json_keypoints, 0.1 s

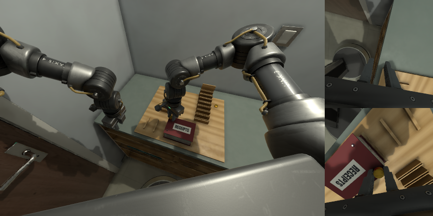R 459 -129 94, 0 0 -100, 86 51 0, 23. L 451 160 110, 7 12 -99, 87 -50 0, 26. Base. Camera 125 -13 611, 62 -11 -78, -18 -98 0
{"right": {"points": [459.1, -128.9, 214.0, 440.4, -139.9, 94.0, 477.7, -117.5, 94.0]}, "left": {"points": [442.2, 146.1, 229.2, 470.7, 148.8, 110.4, 430.8, 171.6, 110.2]}, "base": [0.0, 0.0, 0.000]}

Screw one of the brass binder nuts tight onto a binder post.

{"right": {"points": [459.1, -129.3, 214.0, 449.6, -133.2, 94.0, 468.3, -125.9, 94.0]}, "left": {"points": [441.9, 145.5, 229.3, 470.5, 148.2, 110.6, 430.6, 171.1, 110.4]}}
